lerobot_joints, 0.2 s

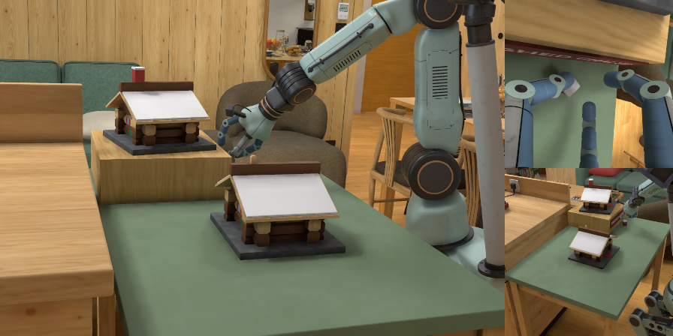R joints 10 -14 130 -55 20 136, 445 -154 75, 53 -42 -74, -25 -91 34, 40, tips 0 -28 147, 24 14 147, -24 14 146. Torso joints 14. Base. Camera 586 1374 426, -13 -96 -25, -99 12 6
{"j1.pos": 10.4, "j2.pos": -14.0, "j3.pos": 129.7, "j4.pos": -54.8, "j5.pos": 20.4, "j6.pos": 136.2, "grip.pos": 28, "thumb_x.pos": 0.0, "thumb_y.pos": -27.9, "thumb_z.pos": 146.5, "index_x.pos": 24.4, "index_y.pos": 14.1, "index_z.pos": 146.7, "middle_x.pos": -24.3, "middle_y.pos": 14.4, "middle_z.pos": 146.4, "t1.pos": 14.0, "forward.pos": 0.0, "left.pos": 0.0, "turn_left.pos": 0.0}

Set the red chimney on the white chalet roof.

{"j1.pos": 10.3, "j2.pos": -12.8, "j3.pos": 131.1, "j4.pos": -65.0, "j5.pos": 18.8, "j6.pos": 147.5, "grip.pos": 32, "thumb_x.pos": 0.0, "thumb_y.pos": -30.8, "thumb_z.pos": 146.5, "index_x.pos": 27.3, "index_y.pos": 15.1, "index_z.pos": 146.7, "middle_x.pos": -27.3, "middle_y.pos": 15.4, "middle_z.pos": 146.4, "t1.pos": 14.0, "forward.pos": 0.0, "left.pos": 0.0, "turn_left.pos": 0.0}
